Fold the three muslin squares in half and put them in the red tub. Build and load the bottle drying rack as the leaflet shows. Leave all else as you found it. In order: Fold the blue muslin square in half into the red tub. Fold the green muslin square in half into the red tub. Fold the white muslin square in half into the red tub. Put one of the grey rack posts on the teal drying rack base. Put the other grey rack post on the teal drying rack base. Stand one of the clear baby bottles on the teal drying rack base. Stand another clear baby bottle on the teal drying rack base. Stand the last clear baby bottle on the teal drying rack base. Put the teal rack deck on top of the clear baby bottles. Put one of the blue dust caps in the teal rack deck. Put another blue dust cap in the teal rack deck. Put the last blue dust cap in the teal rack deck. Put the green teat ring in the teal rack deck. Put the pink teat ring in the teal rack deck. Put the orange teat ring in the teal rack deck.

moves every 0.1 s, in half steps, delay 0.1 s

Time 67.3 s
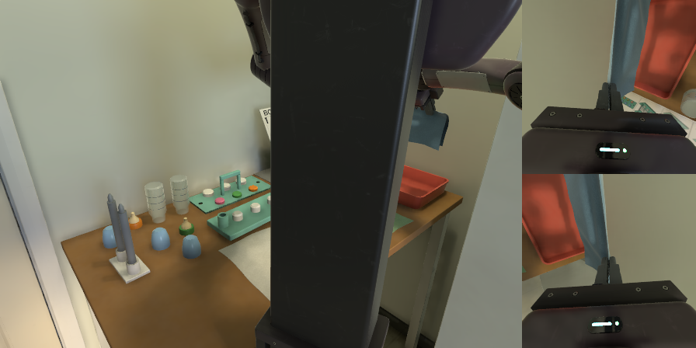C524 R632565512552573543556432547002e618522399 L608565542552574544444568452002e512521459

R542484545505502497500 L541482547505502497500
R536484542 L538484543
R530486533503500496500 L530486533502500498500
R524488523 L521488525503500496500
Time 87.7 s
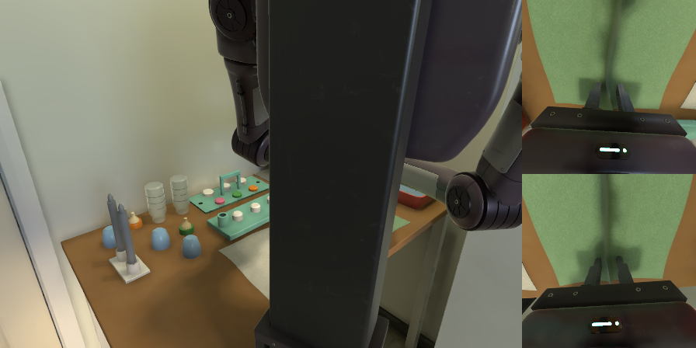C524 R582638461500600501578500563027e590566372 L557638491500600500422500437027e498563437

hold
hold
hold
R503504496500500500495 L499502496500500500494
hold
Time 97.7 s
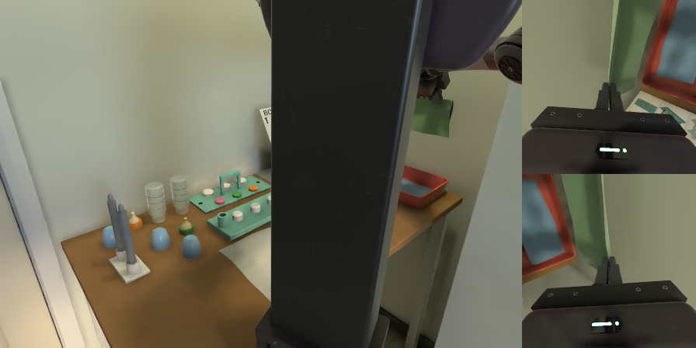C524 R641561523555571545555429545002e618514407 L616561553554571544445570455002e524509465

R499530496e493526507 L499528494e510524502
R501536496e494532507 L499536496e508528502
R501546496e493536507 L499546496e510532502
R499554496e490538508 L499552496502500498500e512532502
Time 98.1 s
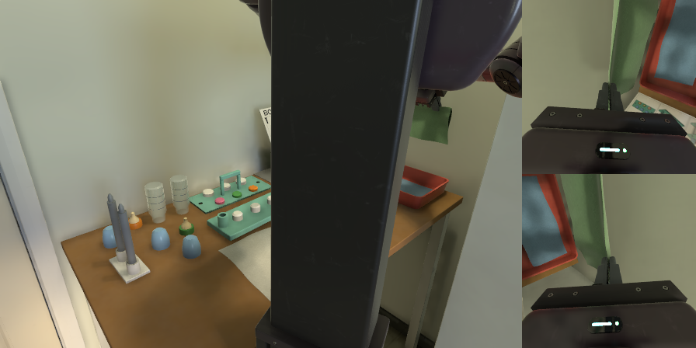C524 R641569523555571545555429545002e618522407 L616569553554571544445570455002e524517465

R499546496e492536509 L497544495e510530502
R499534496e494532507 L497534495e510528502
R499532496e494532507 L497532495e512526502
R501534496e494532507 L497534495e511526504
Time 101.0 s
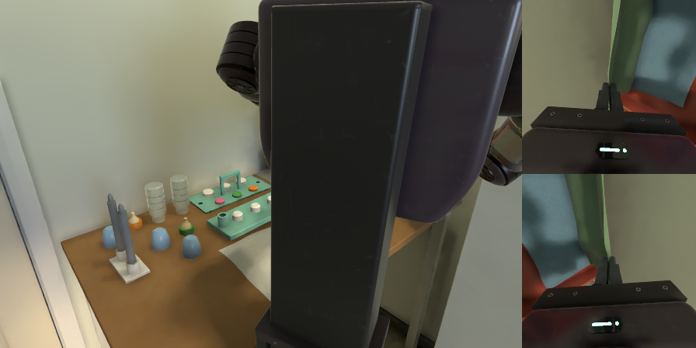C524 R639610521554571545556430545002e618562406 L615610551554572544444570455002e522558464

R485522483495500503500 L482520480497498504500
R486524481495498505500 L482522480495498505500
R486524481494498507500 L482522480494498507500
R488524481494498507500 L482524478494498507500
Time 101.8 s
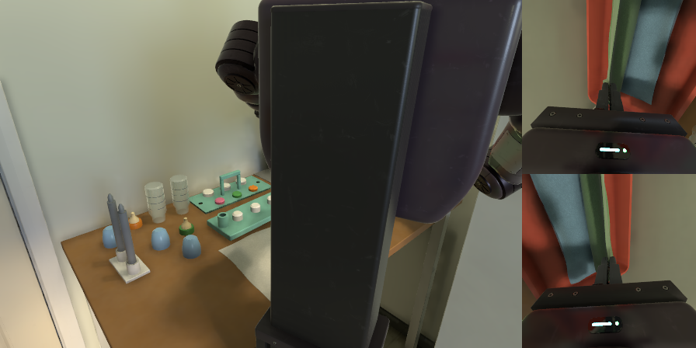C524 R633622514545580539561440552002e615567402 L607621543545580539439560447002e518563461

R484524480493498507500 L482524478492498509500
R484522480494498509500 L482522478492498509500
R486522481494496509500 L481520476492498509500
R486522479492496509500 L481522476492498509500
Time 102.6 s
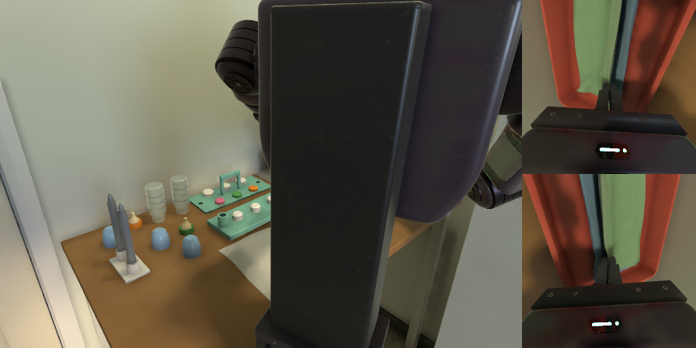C524 R626632507533589531565454561002e612571400 L599632535533589531435545439002e517566459

R496506491 L494506491497500504500
L497500493
hold
hold
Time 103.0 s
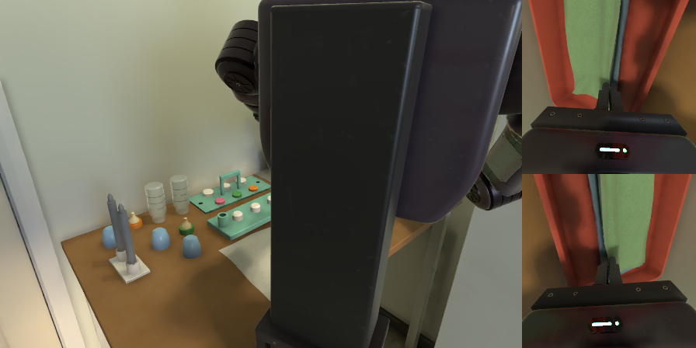C524 R626633506532590530565456562002e611571399 L599633534532590530434544438002e517566459

L498498498
hold
hold
hold
L500498500
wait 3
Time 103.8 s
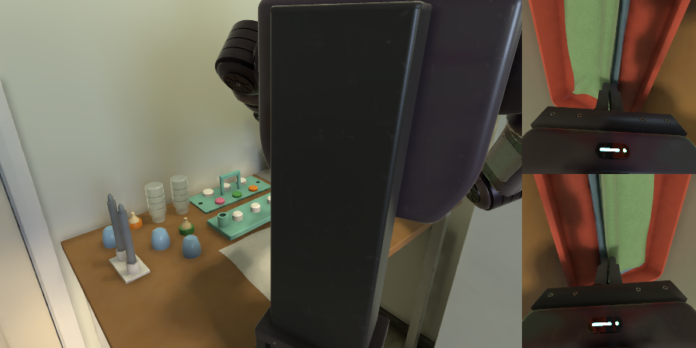C524 R626633506532590530565456562002e611571399 L599633535532590530434544438002e517566459

R499498496500500500534 L498496498500500500534
hold
L498498498
hold
hold
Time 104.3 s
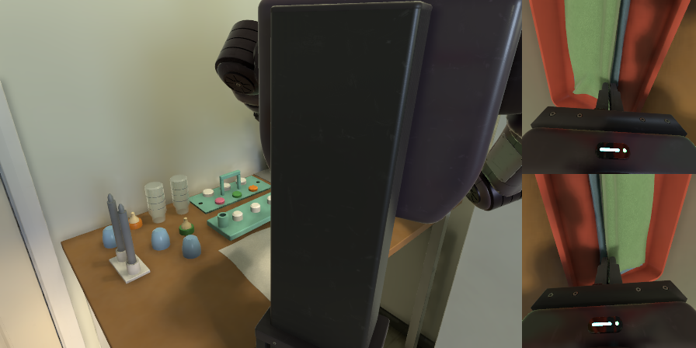C524 R625633506532590530565456562015e611571399 L599633535532590530434544438012e517566459

R500498498
hold
hold
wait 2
R500494498 L499494496
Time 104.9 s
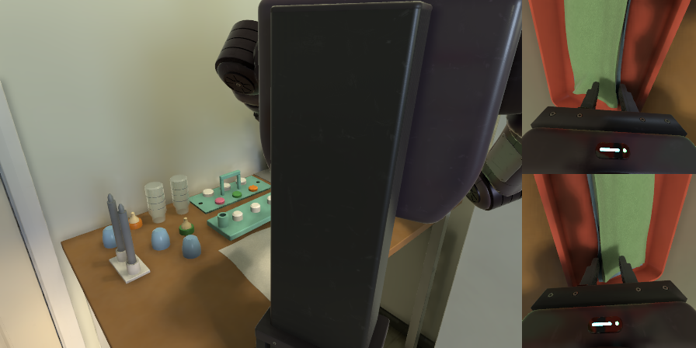C524 R626633506532590530565456562036e611571399 L599633535532590530434544438036e517566459

R500482498e496480507 L499482496e508482500
R501466496e496462507 L498466498e508462500
R499454496e499452506 L501450496e507452504
R499446496e499454506 L499444496e505452505
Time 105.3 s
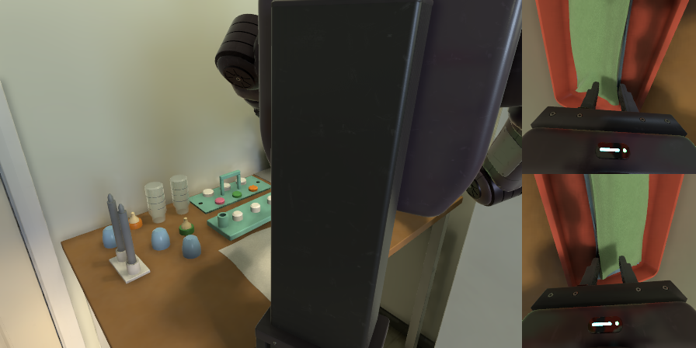C524 R626628506532590530565456562036e611565399 L599628535532590530434544438036e517560459

R501448496e499456506 L498450498e505454503
R500460498e498454508 L498460498e507454504
R500462498e498454508 L499462496e507454504
R498458498e496456507 L498458498e507454504
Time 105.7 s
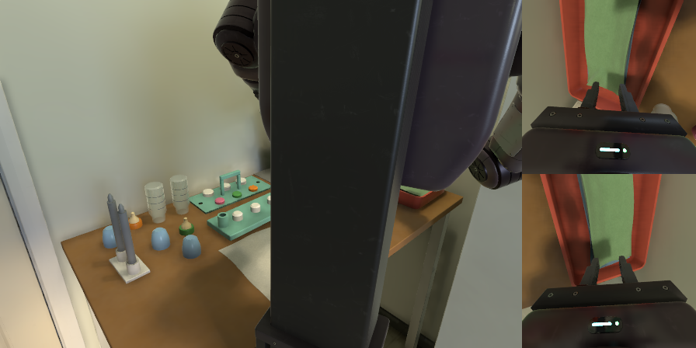C524 R626618506532590530565456562036e612556399 L599617534532590530434544438036e517551459

R499462496e496456507 L498460498e507454504
R499474496e494456509 L499474496e509454504
Le509472504
L500496498
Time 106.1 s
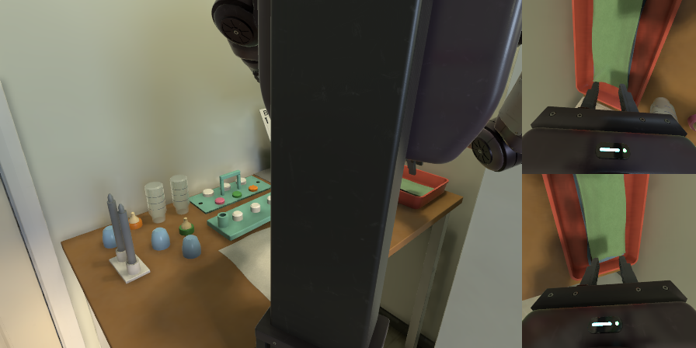C524 R625611506532590530565456562036e611549399 L599611535532590530434544438036e517544459

hold
hold
hold
R496496491500500502500 L492498490
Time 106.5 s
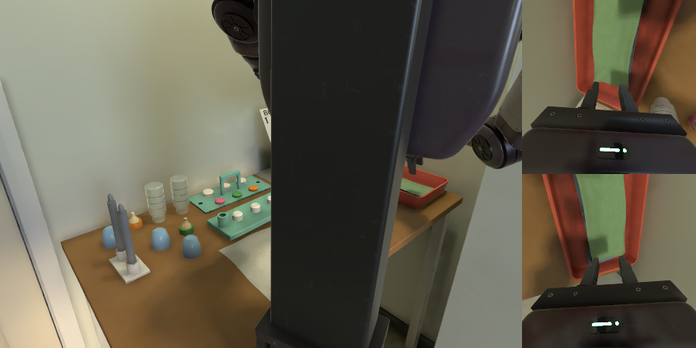C524 R626611506532590530565456562036e611550399 L599611535532590530434544438036e517544459

R491498484498500502503 L487498483498500502503
R483500474497500504500 L481498474497498504500
R474498466497500505505 L472498466497498505504
R463500453493500507500 L463502452494500507500
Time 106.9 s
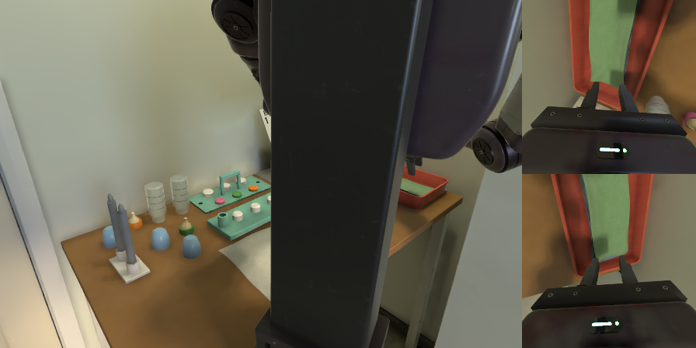C524 R623611502530591529566459562036e611553395 L595611531530591529434541437036e513548456

R454500446492498509507 L454502444493500507507
R451502439492498509500 L448504436490498508500
R452504435490498508500 L447504430490496508500
R455506433490494508500 L450506424490494508500
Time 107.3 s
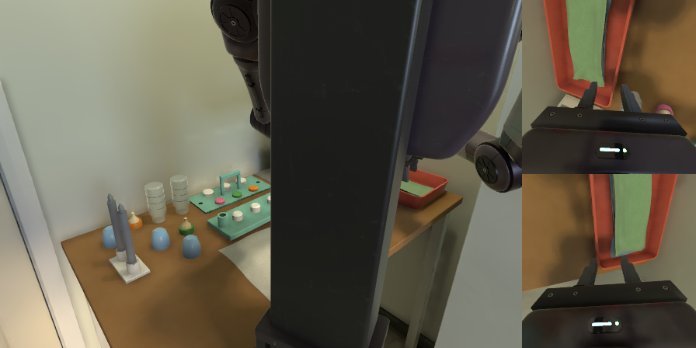C524 R612612490524594524568466565043e608559385 L585612518524594524433534434043e505556448

R458508434490492508504 L455510423490492508504
R466510436491490506500 L461512422491490506500e488530438
R472512437491486504500 L464512419491488506500
R476514438493484505500 L466514417491484506500
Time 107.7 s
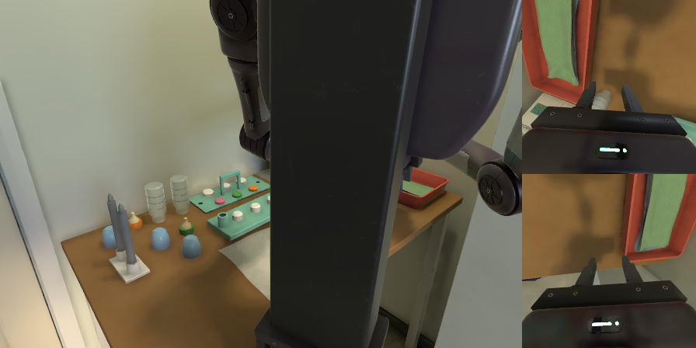C524 R604614478518597519565474571047e606563377 L576614504519596519435527429047e501562437

R480514439493482505500 L470516416493482505500
R482514439491482504500 L470516416493482505500
R480514441491482504504 L470516416493480505504
R480516441493482505500 L472516417491480504500
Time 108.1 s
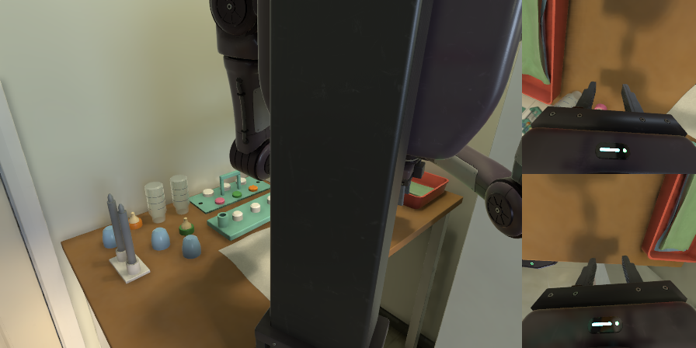C524 R599617463512598514554482582047e602567364 L568618483512598515446519418047e495567419

R482516439493482505505 L470514416491482504505
R484514439493482503500 L470514416493482505500
R482514439493480503500 L470516418493482505500
R480516439491480504500 L470516418493482503500
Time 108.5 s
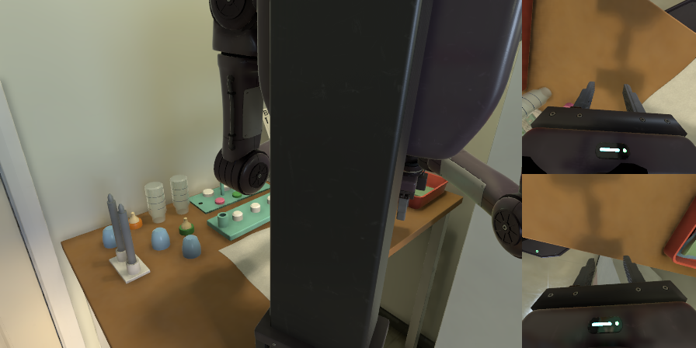C524 R595621449507599511542487590052e599568353 L561621465507599511458513410052e487568407

R482516441491482504500 L470516416491482502500
R482514441493482503500 L472516417491482504500
R482514439493482503503 L472514419493482505503
R483514443493482505500 L473514423493482503500
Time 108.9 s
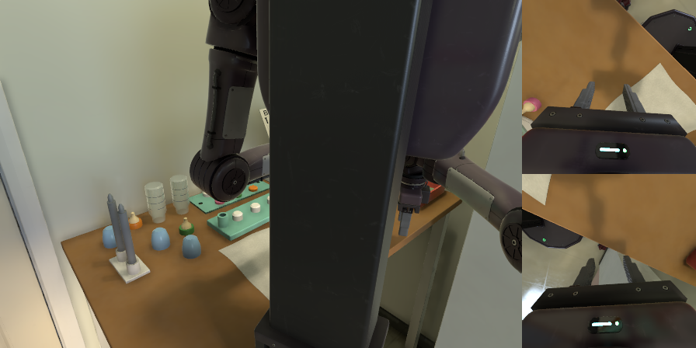C524 R590624436503600506529494596052e596567343 L554625446503600506471506404052e476565400

R484512450493484505500 L474514429493484503500
R486510458493488503500 L479510443493488503500
R490508467496490501500 L485508456495490503500
R495506476 L490506469498492502500
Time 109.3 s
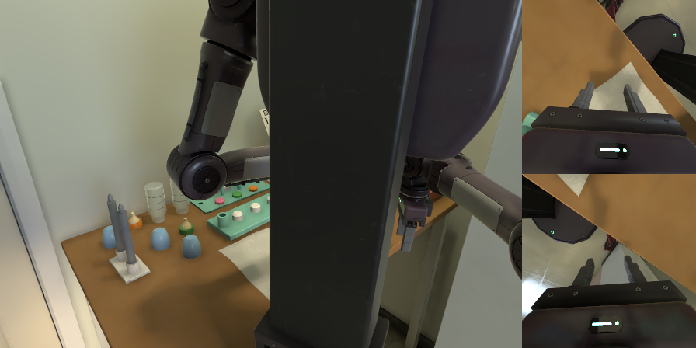C524 R587627426500600501518499598055e594566336 L549627432501600501482501402055e469562397

R497502485498496502500 L492502480
R497500493 L496500489
hold
hold
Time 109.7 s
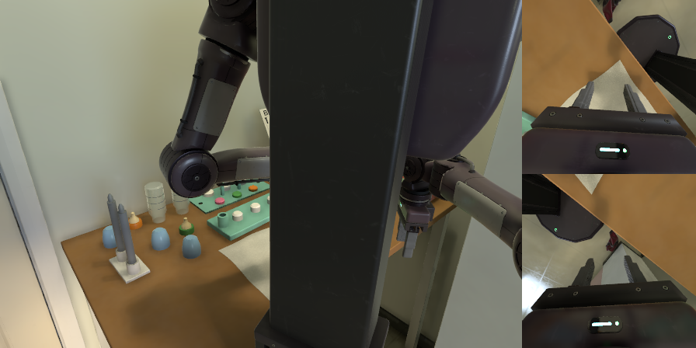C524 R586628423499600500515500599055e593566335 L548628429500600501485501401055e466561398

hold
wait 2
R498498500
L500500500
R498500500
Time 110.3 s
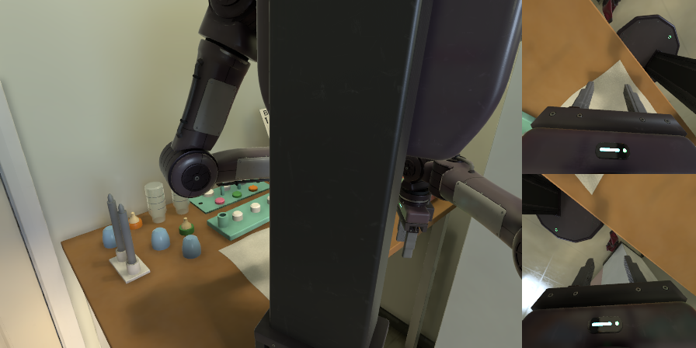C524 R586628424499600500515500599055e593566335 L548628429500600501485501401055e467562398

hold
hold
hold
B500500502
B500500510
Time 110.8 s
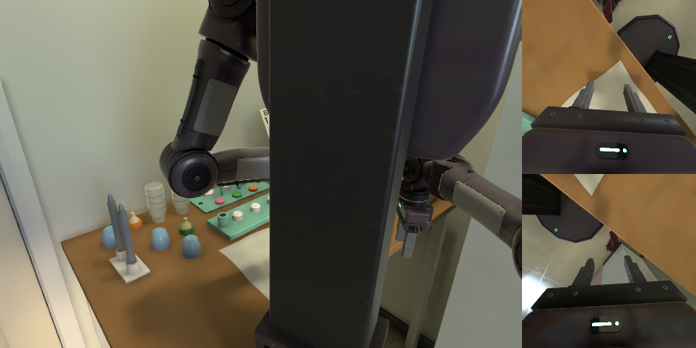C524 R586628424499600500515500599055e593566335 L548628429500600501485501401055e467562398

B500500521
B500500533
B500500544
B500500553
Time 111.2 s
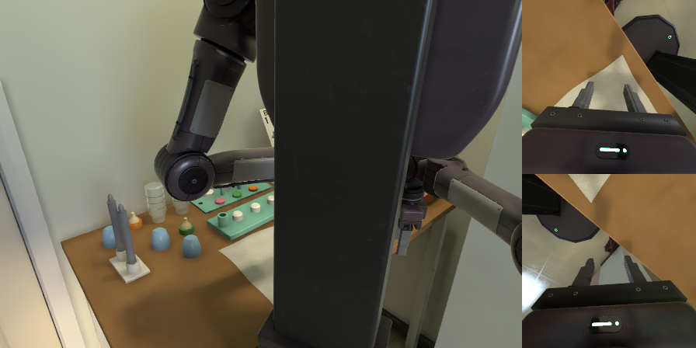C524 R581628427499600500507500600055e596566341 L543628430500600501493501400055e464562391

B500500560
B500500566
B500500571
B500500574
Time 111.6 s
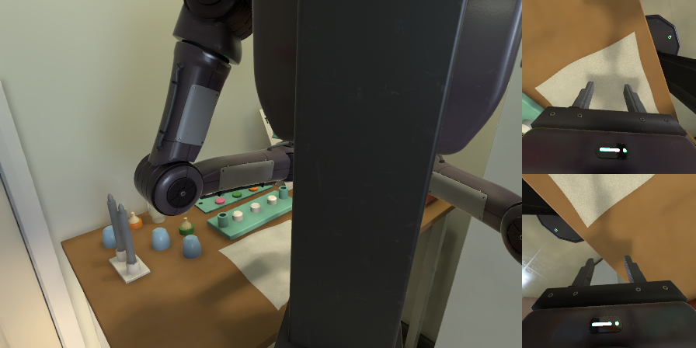C524 R568628435499600499488501599055e599566354 L530628430500600501512501401055e460562376

B500500576
L500500498 B500500576
B500500573
B500500569
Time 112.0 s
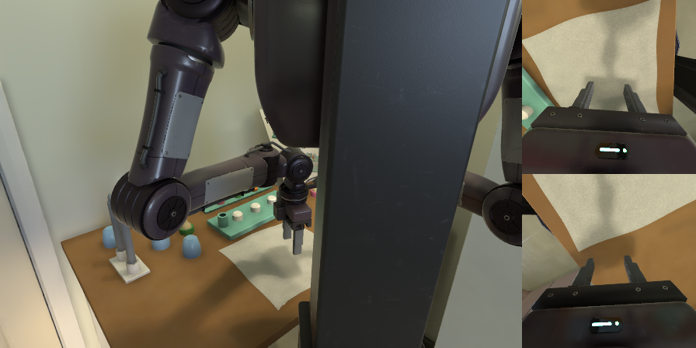C524 R553628440500600499468501595055e600566365 L517628427500600501532501405055e459562362

B500500563
B500500556
B500500548
B500500539
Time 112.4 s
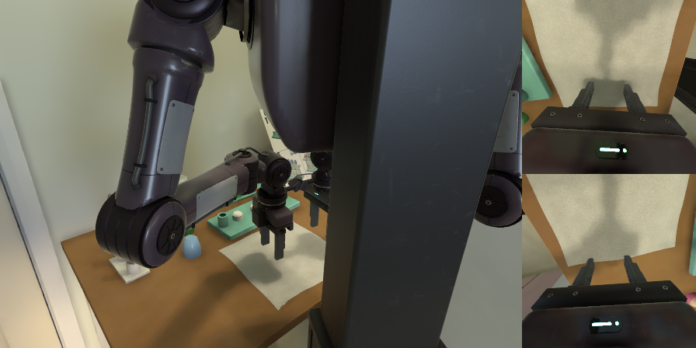C524 R537628442500600499448501585055e599566380 L504628422500600501552501415055e462562345

B500500528
B500500517
hold
hold
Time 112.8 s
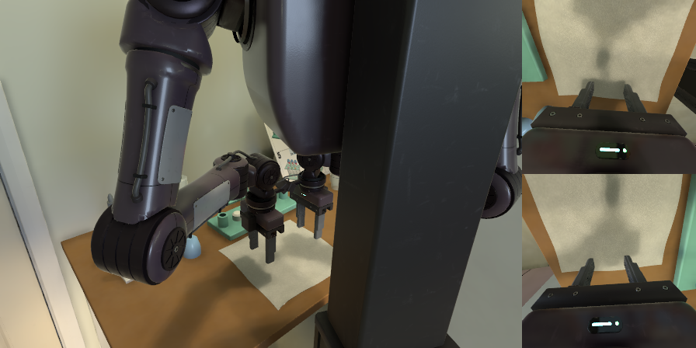C524 R531628442500600499442501581055e598566384 L500628419500600501558501419055e463562340

B500500500
R500502498 L500502498
R498508498 L498506498
R498514500500498500500 L496514497500498500500
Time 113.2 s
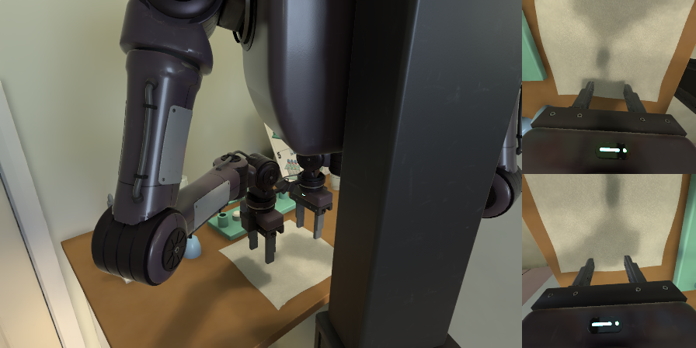C524 R531628442500600499442500581055e598566385 L500629419500600501558501419055e463562340

R498518500 L496518497
R496520499502498500500 L496520497500498500500
R496522497 L496520497
R496522497500498500500 L497520495500498500500
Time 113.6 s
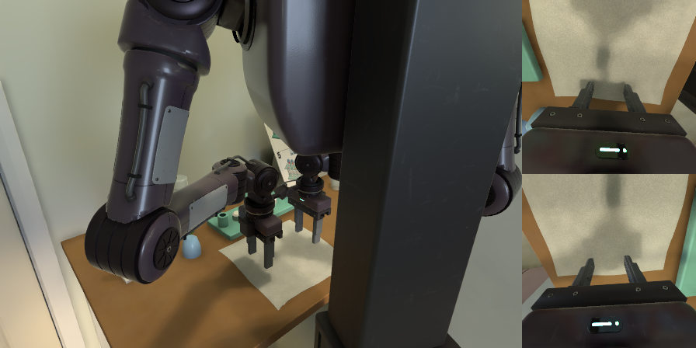C524 R530633442500600500440500580055e599566388 L499633419500600500560500420055e460561342

R498520500500498500500 L498518498
R498514500 L498514498
R498510498 L498508498
L500504498
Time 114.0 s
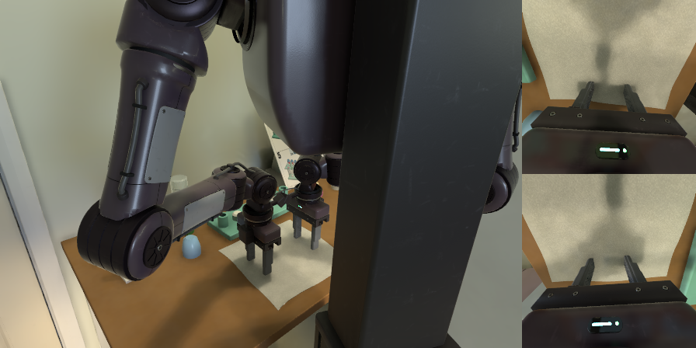C524 R529637442500600500440500580055e599566390 L498637419500600500560500420055e458561343

hold
hold
hold
L500500498
R500502500 L500502498
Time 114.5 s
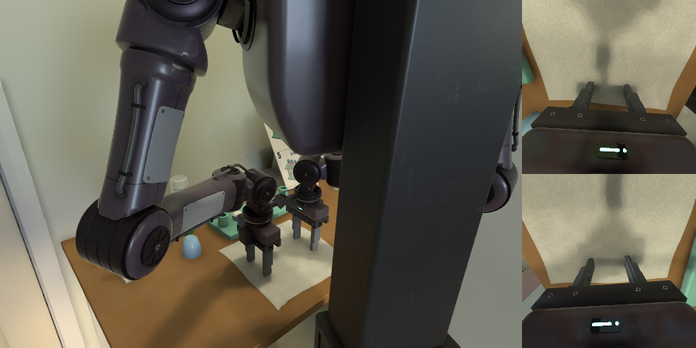C524 R529637442500600500440500580055e599566390 L498637419500600500560500420055e458561343

R500504500 L500504498
R500502498 L500504498
R502502498 L500504500
hold
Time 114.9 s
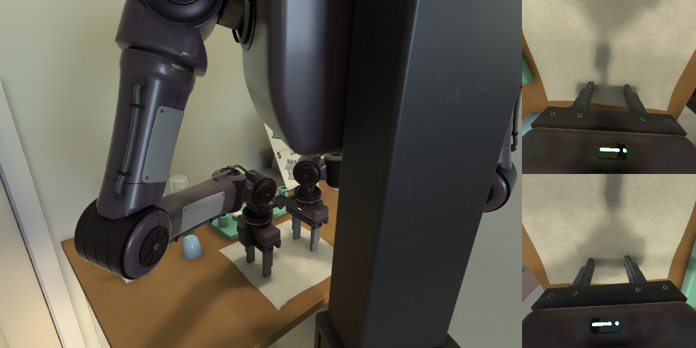C524 R529638442500600500440500580055e599566390 L498638419500600500560500420055e457561343

R502504498 L500504498500498500500
hold
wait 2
R502504498500498500495 L500504500500500500495
hold
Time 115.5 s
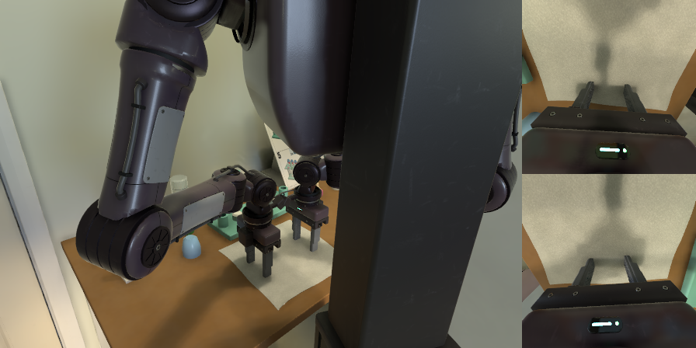C524 R529638442500600500440500580055e599566390 L498638419500600500560500420055e458561343

hold
hold
L500502498
hold
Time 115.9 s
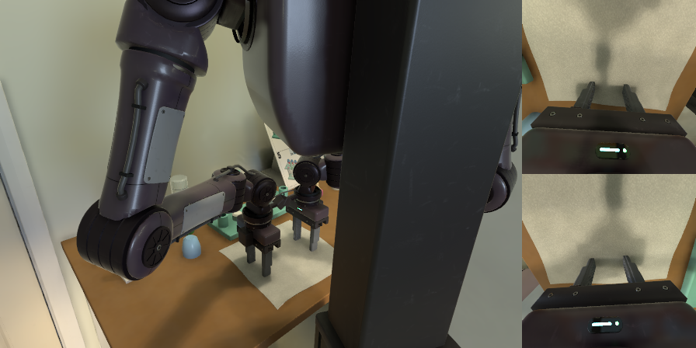C524 R529638442500600500439500579051e599566390 L498638419500600500561500420051e458561343

R500504498500500500494 L500504498500500500495
hold
hold
hold
R503504496500500500495 L500502498500500500494
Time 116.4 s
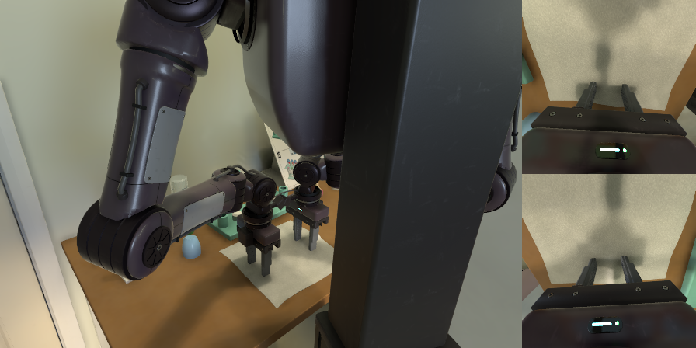C524 R529638442500600500439500579046e599566390 L498638419500600500561500420047e458561343

hold
hold
L500504498
R502506498500500500494 L500504498500500500495
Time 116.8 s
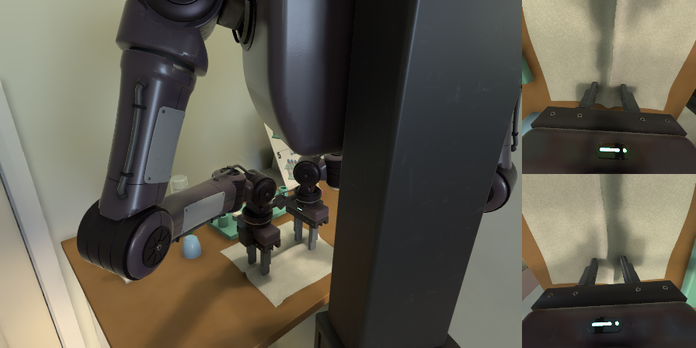C524 R529638442500600500439500579041e599566390 L498638419500600500561500420041e458561343

hold
R500504498
hold
R500504498500500500495 L500504498500500500494
hold
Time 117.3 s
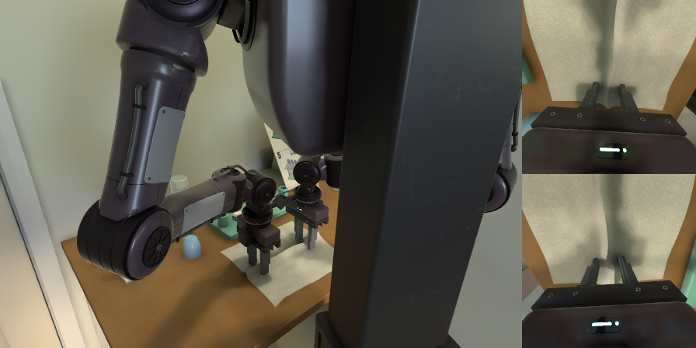C524 R529638442500600500439500579032e599566390 L498638419500600500561500420032e458561343

L501502496
hold
R502504498500500500494 L500504498500500500495
hold
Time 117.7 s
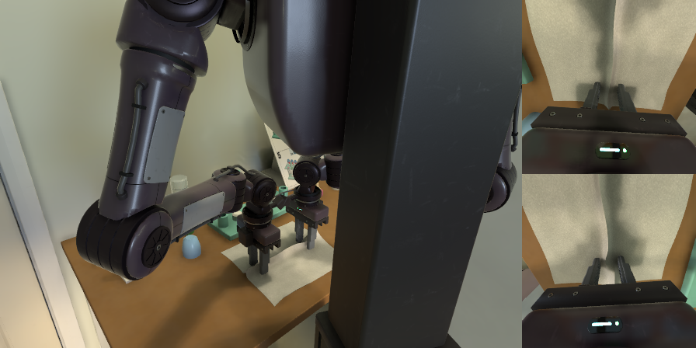C524 R529638442500600500439500579027e599566390 L498638419500600500561500420027e458561343

hold
hold
R502504498500500500495 L500504498500500500495
hold
hold
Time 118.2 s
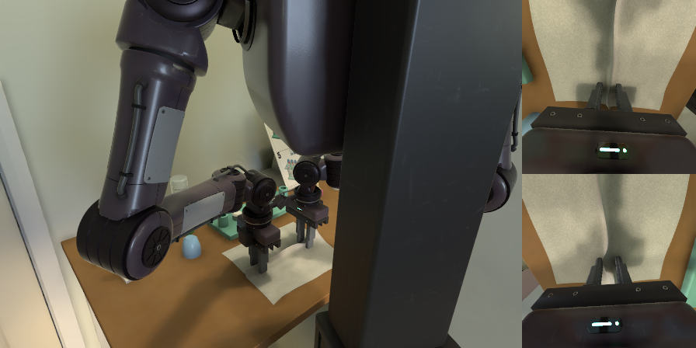C524 R529638442500600500439500580023e599566390 L498638419500600500561500421023e458561343

L500502498
R502506498500500500494 L500502498500500500494
L500504498
R503504496
hold
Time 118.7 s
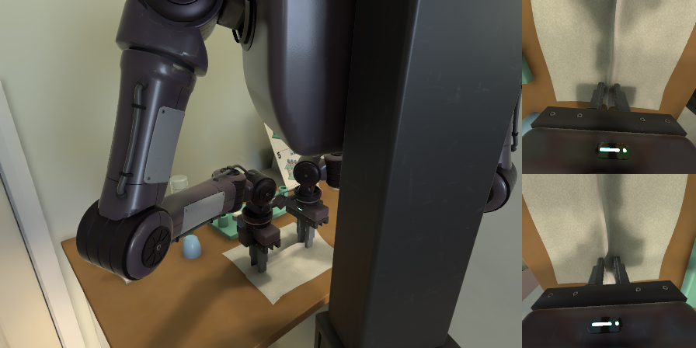C524 R529638442500600500439500580018e599566390 L498638419500600500561500421018e458561343

R500504498500500500495 L500504498500500500495
hold
hold
hold
R503504496500500500496 L501502496500500500495
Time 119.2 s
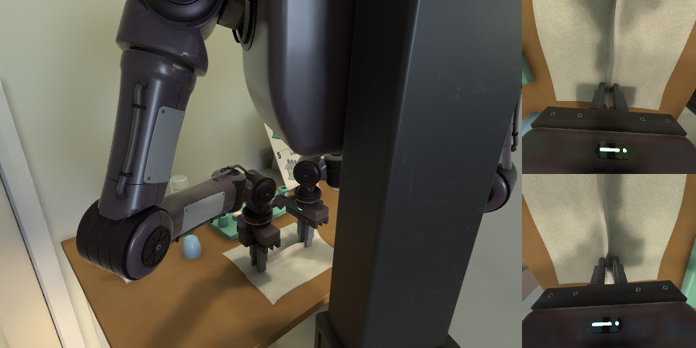C524 R529638442500600500439500580013e599566390 L498638419500600500561500421014e458561343

hold
R503506496 L500504498
hold
R503506496500500500494 L500504498500500500497
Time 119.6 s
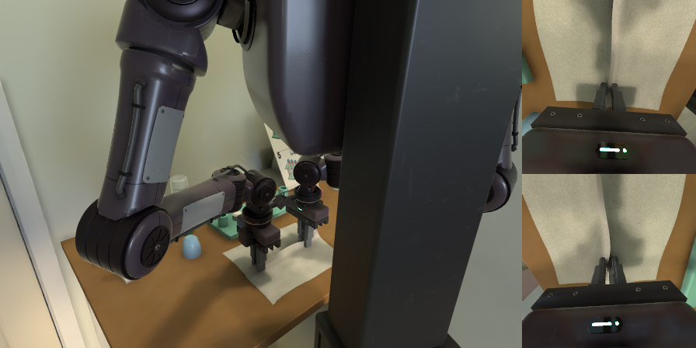C524 R529638442499600500440500580011e599566390 L498638419500600500561500421009e458561343

R503504496500500500494
R502506498500500498504 L500504498500500500504
R500500500500500500500 L500500500
hold
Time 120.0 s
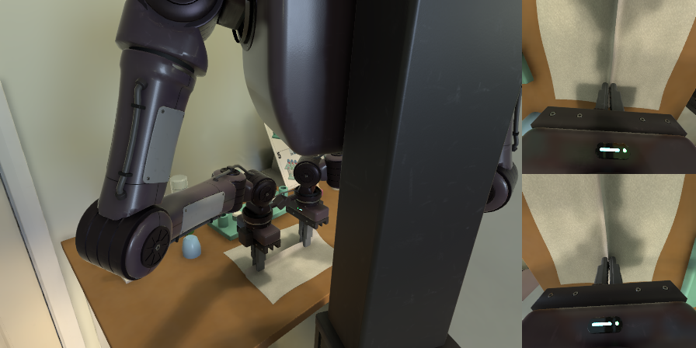C524 R529638442500600500439500580003e599566390 L498638419500600500561500421003e458561343

hold
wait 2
R502500498500500500495 L500500498500500500495
hold
hold
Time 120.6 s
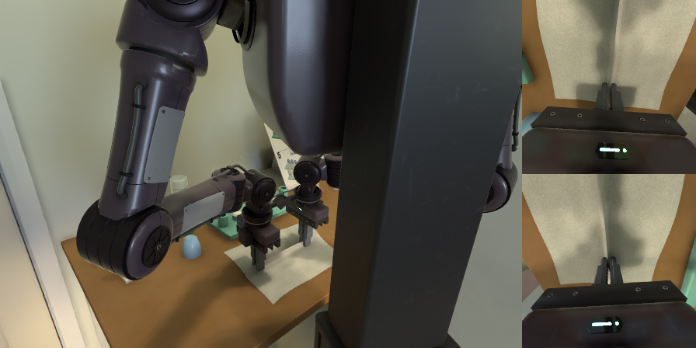C524 R529638442499600500440500580004e599566390 L498638419500600500561500421005e458561343

hold
hold
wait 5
R500496498 L502496498
R500484498e500486502 L502484498e498486502
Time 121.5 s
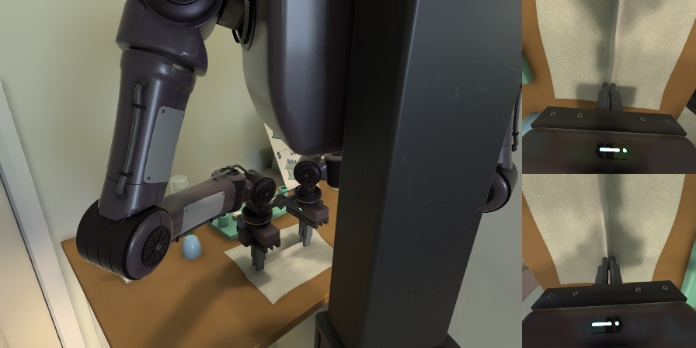C524 R529638442499600500440500580002e599566390 L498638419500600500561500421002e458561343

R500470500e502468502 L500470498e498468502
R500458500e500458500 L500458498e500458500
R500448498e499458496 L500448498e507458495
R502448498e498460498 L500450498e505460497
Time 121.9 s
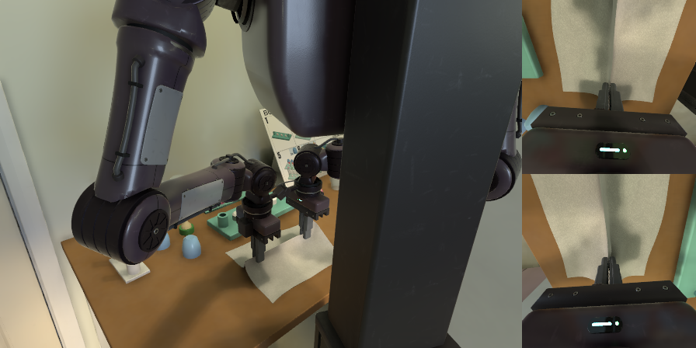C524 R529628442499600500440500580002e599558389 L498628419500600500561500421002e458553343

R500458498e500460500 L500460498e502460500
R500462500e500460502 L500462500e500460502
R500458500e500460502 L500458500e500460500
R500458500e500460500 L500458498e500460500
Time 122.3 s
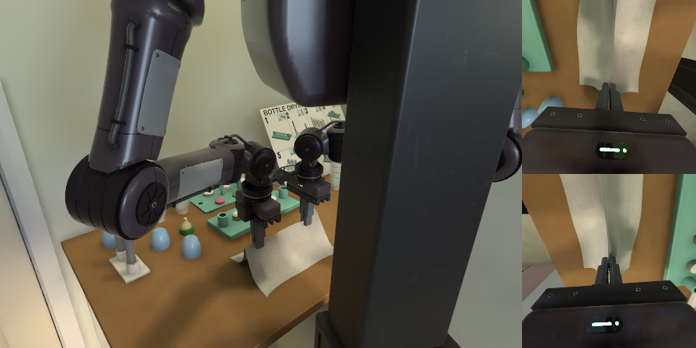C524 R529619442499600500440500580002e599549389 L498619419500600500561500421002e459544343

R500460498e500460500 L500460498e500460500
R501468496e503460505 L500468498e495460505
R502484498e503472507 L500484498e493472507
hold
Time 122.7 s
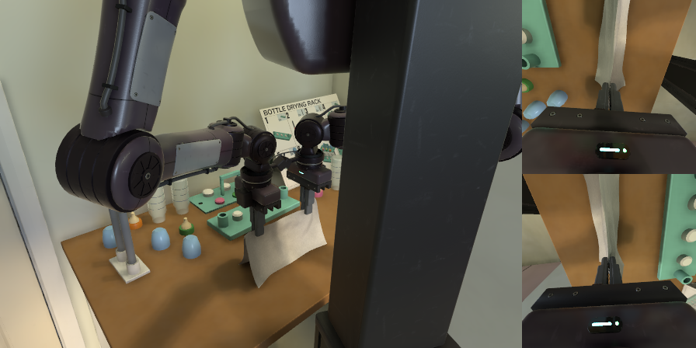C524 R529612442499600500440500580002e599541390 L498613419500600500561500421002e458536344

hold
L502496498
R500496498
hold
